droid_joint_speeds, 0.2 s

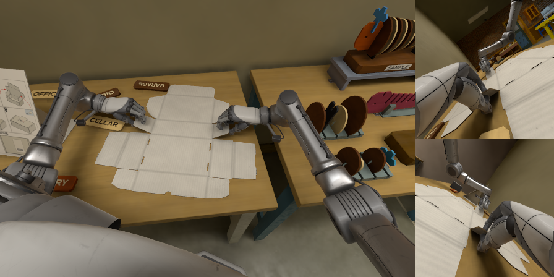R joints 44 6 -32 66 98 -69 -74, 589 160 25, -15 58 -80, -20 78 59, 0, tips 18 39 122, 20 61 124, 7 47 80, -11 43 72. L joints 7 43 19 79 112 -94 -81, 503 453 25, 19 -57 -80, -25 76 -60, 0, tips 18 -39 122, 20 -60 124, 7 -47 80, -11 -43 71. Torso joints 777. Base. Head 22 54. Camera 123 31 626, 55 22 -81, 38 -93 0

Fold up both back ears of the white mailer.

[-0.02, -0.04, 0.09, -0.05, 0.11, -0.03, -0.11, 1.00, 0.002, 0.015, -0.002, 0.000, -0.016, -0.004, 0.000, 0.000, 0.000, 0.000, 0.000, 0.000, 0.01, -0.03, 0.05, -0.04, 0.11, -0.04, 0.02, 1.00, 0.001, -0.006, 0.000, 0.000, 0.013, -0.004, 0.000, 0.000, 0.000, 0.000, 0.000, 0.000, 0.000, 0.000, 0.000, 0.00, 0.00, 0.00]
